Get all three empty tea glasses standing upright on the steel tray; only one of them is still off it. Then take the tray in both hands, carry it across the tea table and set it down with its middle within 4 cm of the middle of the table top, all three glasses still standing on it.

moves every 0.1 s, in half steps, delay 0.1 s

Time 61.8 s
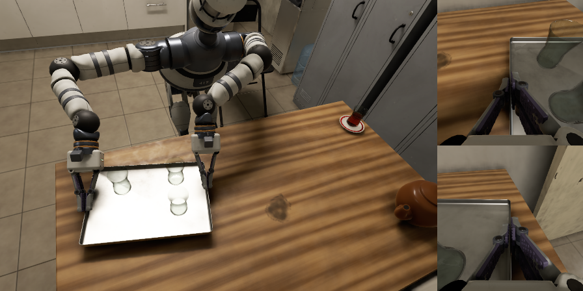C549 R425668334512553416401499486003e382637440 L507667356511569429401500485003e544614447

R500480500 L499482501
L500490500
hold
hold
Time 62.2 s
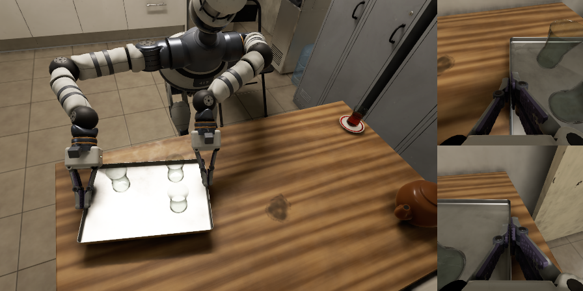C549 R425665334512553416401500486003e382637440 L507664356510569429401500485003e544612448

hold
R507496501 L506498503
R517494500 L514496506500500500500
R531492500501498499500 L528492508500498500500
R545490500501496499500 L543492511500496500500
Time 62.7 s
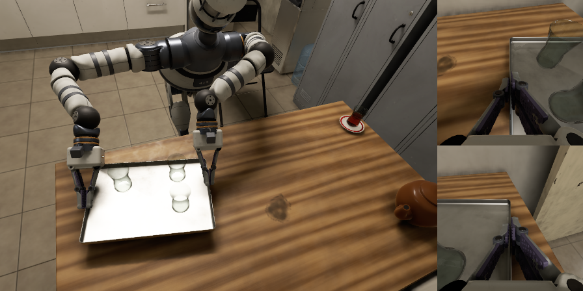C549 R427664334512553416401499486003e382637439 L508663357511569429401500485003e546612448

R565488499501494499500 L560488514500494500500
R578486498499494499500 L571488516501494499500
R586488498499494499500 L581488518501494499500
R591490499499492499500 L582490519501492499500
